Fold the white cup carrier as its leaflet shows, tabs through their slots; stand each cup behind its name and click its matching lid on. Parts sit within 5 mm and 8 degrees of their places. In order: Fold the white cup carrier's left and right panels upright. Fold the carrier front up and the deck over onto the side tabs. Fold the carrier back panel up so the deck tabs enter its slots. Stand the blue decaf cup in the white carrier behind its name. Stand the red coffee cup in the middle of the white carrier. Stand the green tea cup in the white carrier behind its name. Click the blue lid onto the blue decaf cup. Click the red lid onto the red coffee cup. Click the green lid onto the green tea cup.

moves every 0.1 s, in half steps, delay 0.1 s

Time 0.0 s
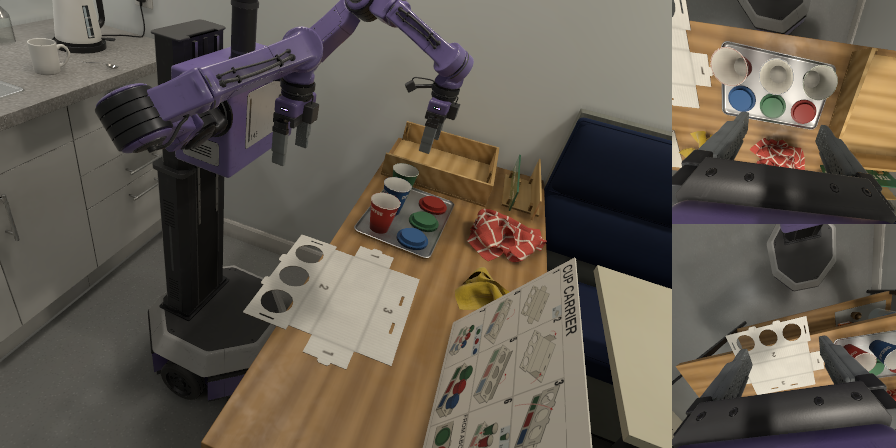C534 R491618478500600500539500592094e431583422 L580627537500600500539500592094e525555598

hold
B500500498
B500500492
B500500484
B500500476
B500500468
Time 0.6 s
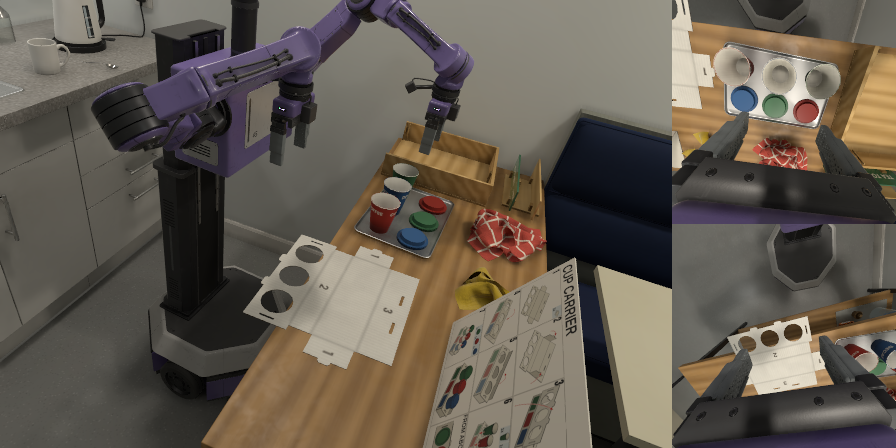C534 R489618477500600500541500591094e428583422 L580627534500600500541500591094e526555597

R498500499 L499500497 B500500460
R498500499 B500500453
L499500497 B500500447
B500500441
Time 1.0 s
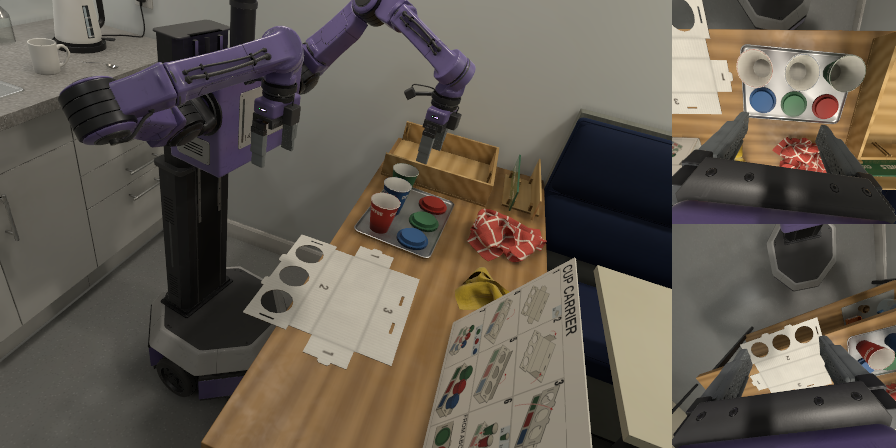C534 R480618472500600500551500586094e414583424 L577627518500600500551500586094e530555587

R498500499 B500500436
B500500431
L498498499 B500500426
B500500422
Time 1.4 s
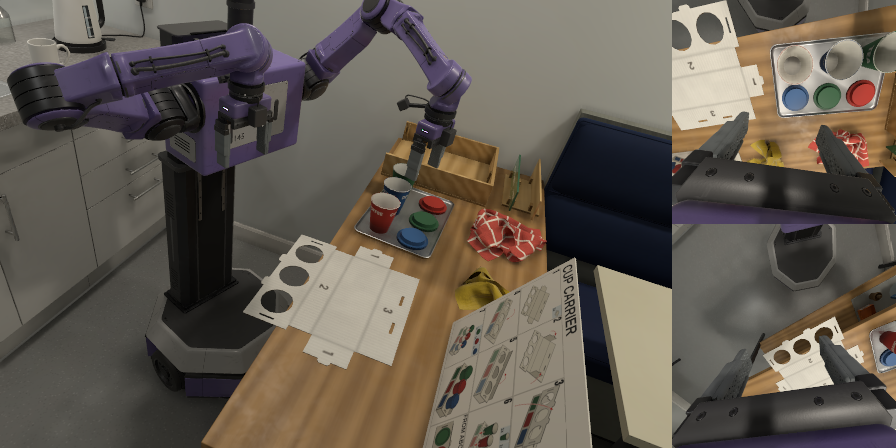C534 R465618466500600500566500575094e391583431 L568627493500600500566500575094e535556569

B500500419
L498500499 B500500416
B500500415
B500500414
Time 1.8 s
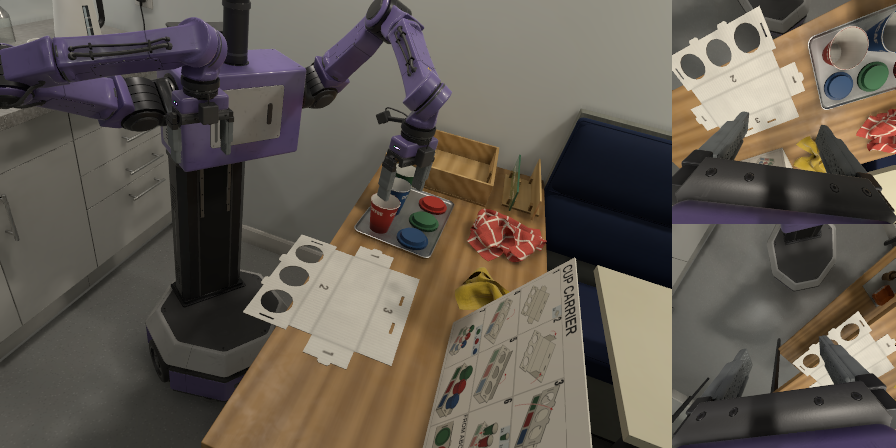C534 R444618462500600500582500558094e364583446 L550626465500600500582500558094e536556546

B500500414
B500500414
B500500416
B500500418
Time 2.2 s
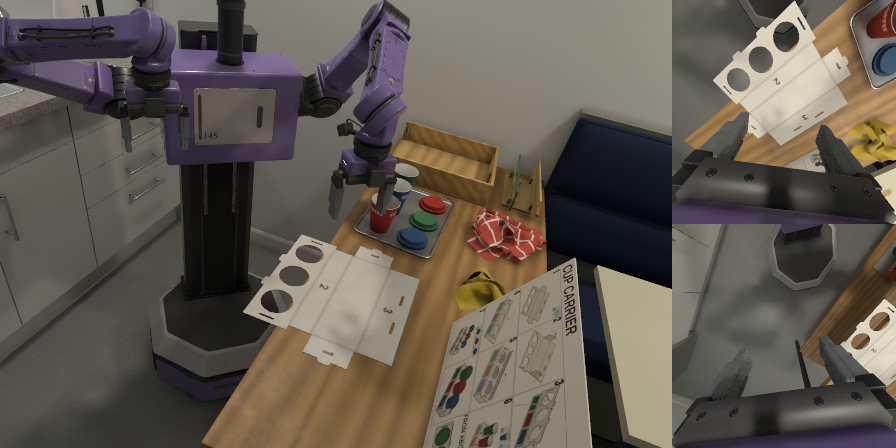C534 R421618464500600500594500535094e340583469 L525627440500600500593500536094e532556522

B500500421
B500500425
B500500429
B500500434
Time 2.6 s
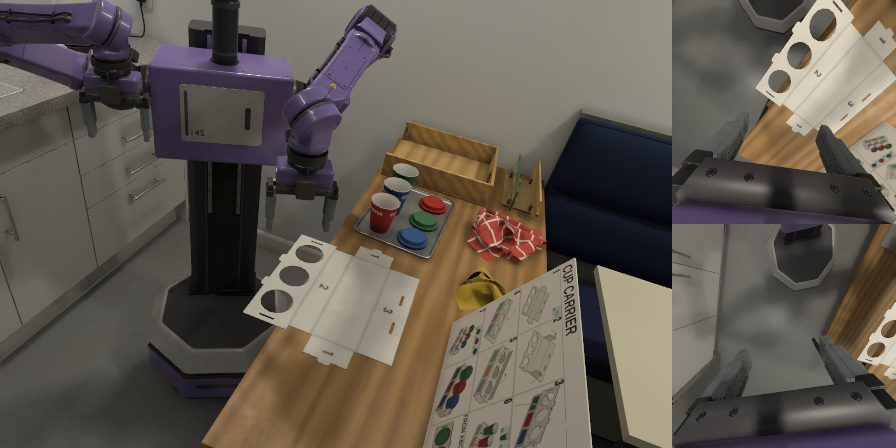C534 R401618471500600500599500513094e323583494 L497627423500600500599500513094e522556501

L502500501 B500500439
B500500446
B500500452
B500500459
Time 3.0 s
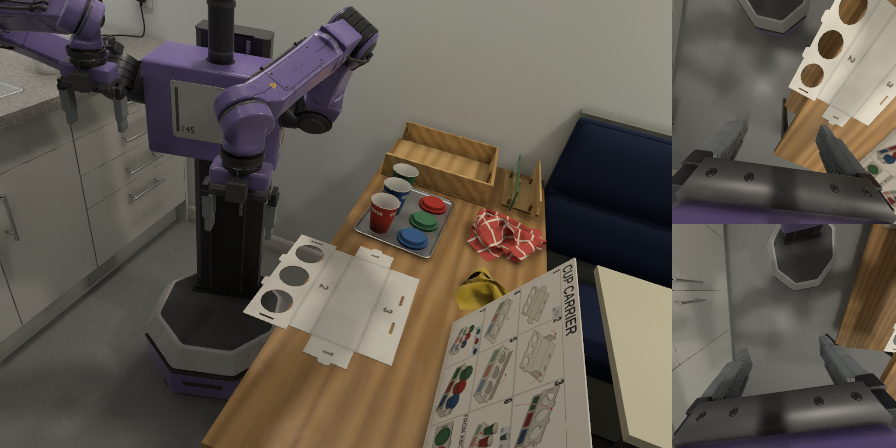C534 R387618479500600500600500494094e315583517 L472627415500600500600500495094e512556487

B500500466
L502500501 B500500474
L504500500 B500500482
R503500499 B500500491
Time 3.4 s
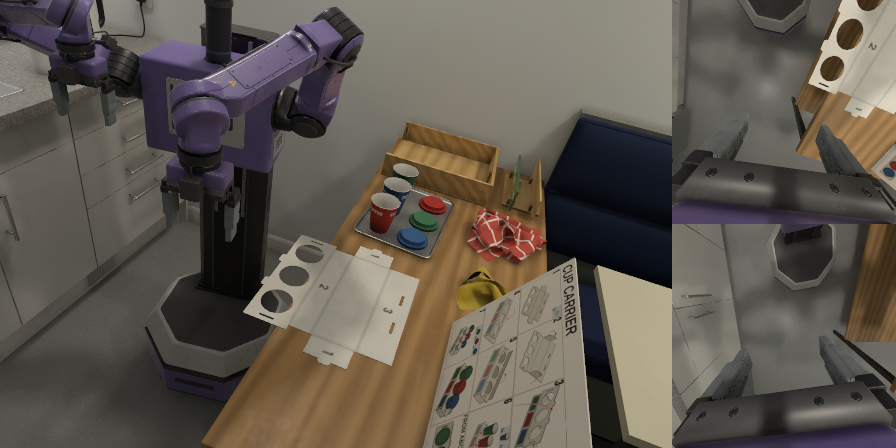C534 R380618485500600500599500484094e312583530 L458627413500600500599500484094e505556480

B502500497
B509500500
B521500501
B533500501
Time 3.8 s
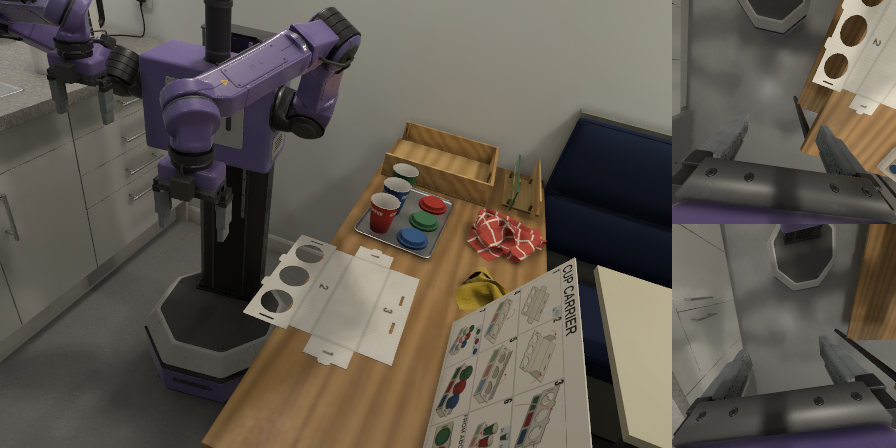C534 R379618486500600499598500482094e311583531 L456626411500600500598500482094e504555478

R498502490 B543500500
L499504493 B551500500
B559500500
B564500500
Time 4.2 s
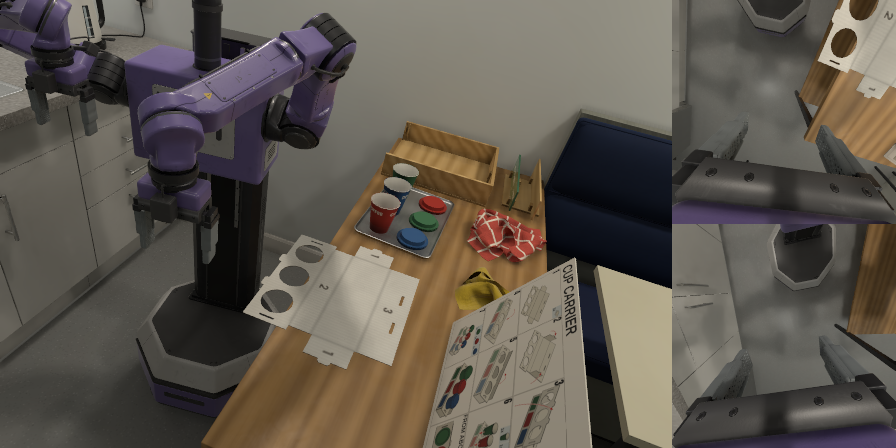C534 R376618468500600500598500482094e308583514 L453627394500600500598500483094e501555461

B567500500
B568500500
B568500500
B564500500
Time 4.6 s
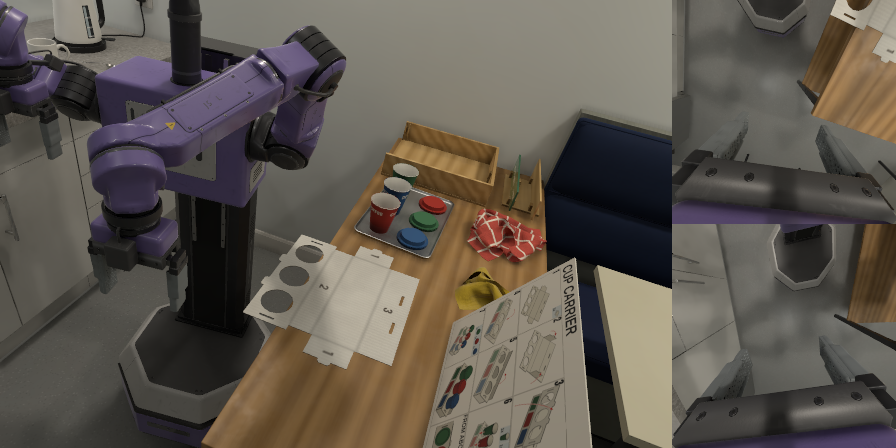C534 R371618441500600500598500482094e303583486 L448627367500600500598500483094e496555434

B558500500
B551500500
B543500500
B532500501
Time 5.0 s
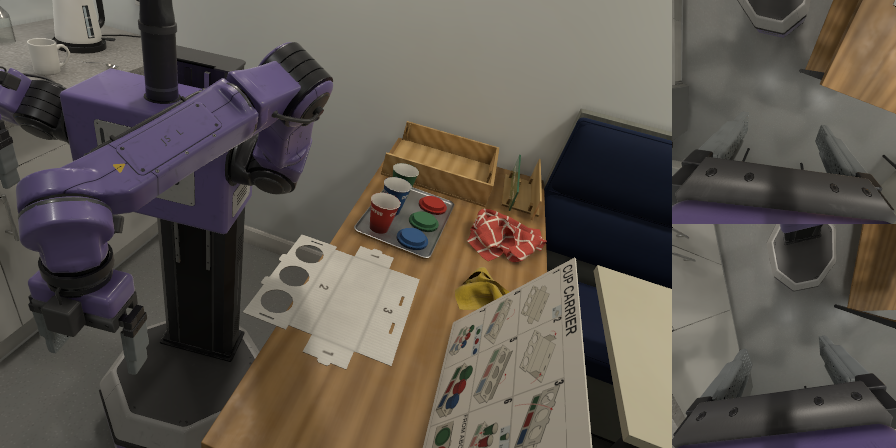C534 R367618415500600500598500482094e299583462 L444627342500600500598500483094e492555409

B521500501
hold
B502500503
B499500508
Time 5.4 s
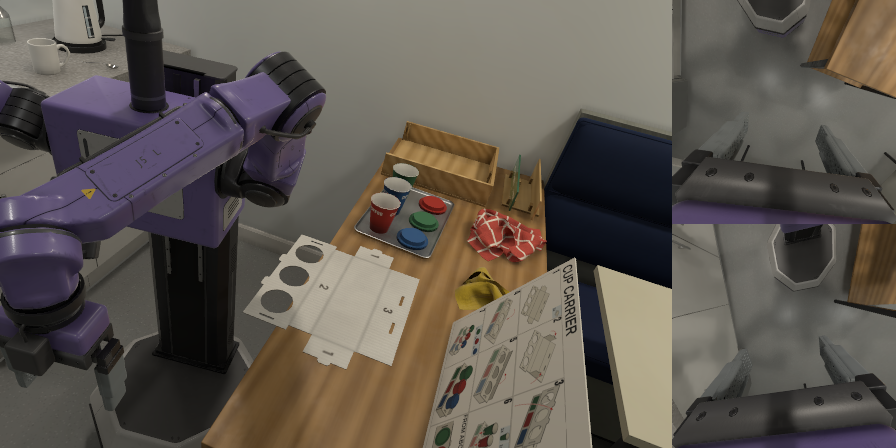C534 R365618405500600500598500483094e297583451 L442627331500600500599500483094e490555399

B500500516
B500500524
L504502497 B500500531
R503500499 B500500538
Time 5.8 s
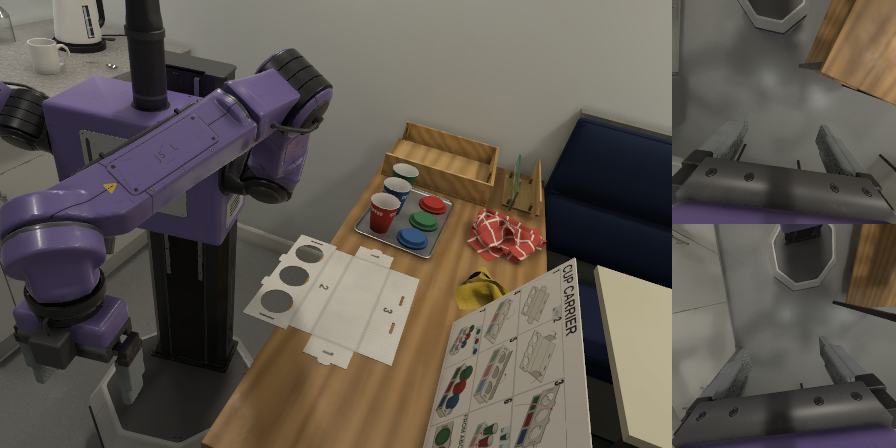C534 R368618404500600500599500487094e298583446 L448626333500600500599500487094e493555402

B500500544
B500500550
R501500498 B500500555
B500500561
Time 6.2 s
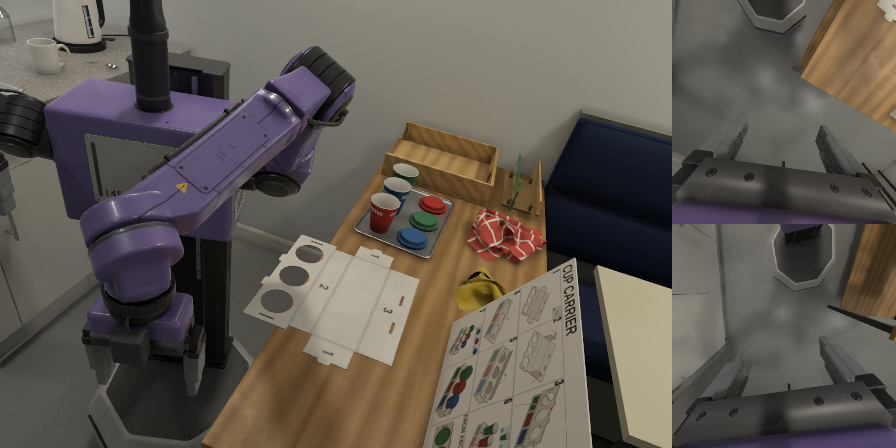C534 R377618397500600500600500499094e302583431 L465626337500600500600500499094e501555411

L503500499 B500500566
R502500501 B500500570
B500500574
R502500501 B500500578
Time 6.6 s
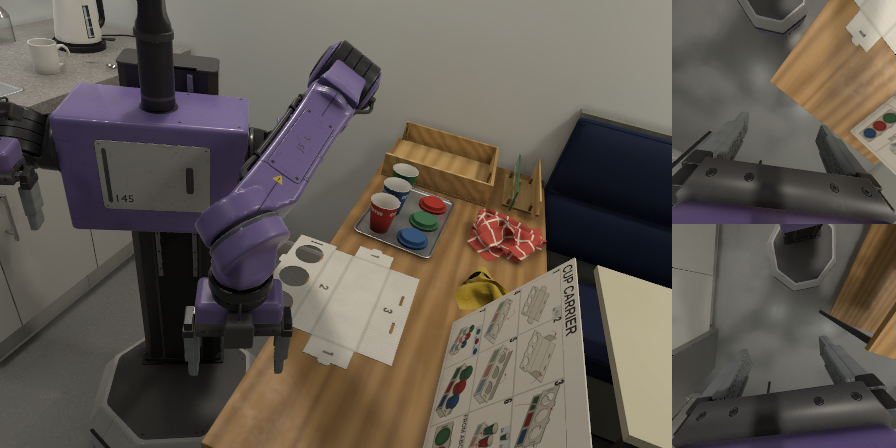C534 R392618389500600500598500518094e313583408 L490626347500600500598500518094e512555427

B500500581
L501500503 B500500583
B500500585
B500500586
